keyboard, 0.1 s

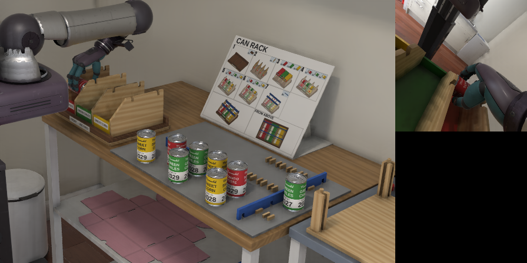R -351 738 2058, -19 98 -11, -72 -21 -66, 48, tips 15 14 125, 23 77 125, 6 77 126, -10 43 56, -22 41 51. Base. Camera 1662, 1 39 92, 100 -4 0

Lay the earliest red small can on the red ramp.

> f7 x15
